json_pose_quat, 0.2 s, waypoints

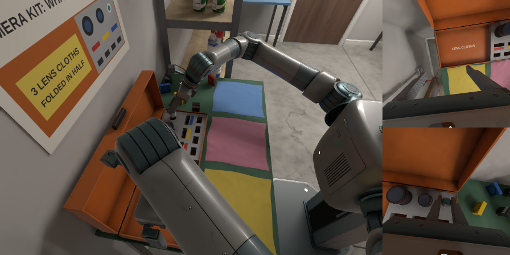R 739 -186 889, 50 0 -87, 0 -100 0, 29. L 622 283 1019, 0 0 -100, 0 -100 0, 128. Base. Camera 535 423 1503, 12 -64 -76, -99 -16 -2
{"right": {"position": [0.739, -0.186, 0.889], "rotation": [0.002, -0.966, -0.001, -0.258], "gripper": 0.029}, "left": {"position": [0.622, 0.283, 1.019], "rotation": [0.000, -1.000, 0.000, 0.001], "gripper": 0.128}, "base": [0.000, 0.000, 0.000]}

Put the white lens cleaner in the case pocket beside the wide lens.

{"right": {"position": [0.739, -0.186, 0.884], "gripper": 0.026}}
